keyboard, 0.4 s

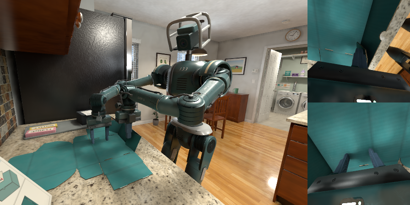R -268 337 672, 0 100 0, -83 0 -56, 59. L -112 288 626, 0 100 -1, 82 0 57, 0. Base. Camera 1266, 1 19 98, 100 -3 0

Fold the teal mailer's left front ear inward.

L> a2 f2
